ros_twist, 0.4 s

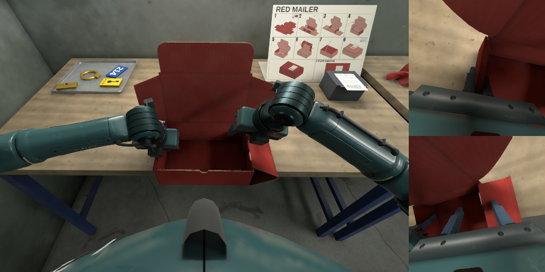R 464 -109 876, 46 19 -87, -5 -97 -24, 64. L 475 121 806, 44 -1 -90, -3 -100 -1, 9. Base. Head 0 48. Camera 106 0 1266, 67 0 -74, 0 -100 0

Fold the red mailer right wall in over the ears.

right_twist: {linear: {x: 0.001, y: 0.012, z: -0.065}, angular: {x: -0.45, y: 0.02, z: 0.00}}
right_gripper: {position: 0.064}
left_twist: {linear: {x: 0.000, y: 0.000, z: 0.000}, angular: {x: 0.00, y: 0.00, z: 0.00}}
left_gripper: {position: 0.000}
cmd_vel: {linear: {x: 0.000, y: 0.000}, angular: {z: 0.000}}
head: {pan: 0.00, tilt: 0.00}
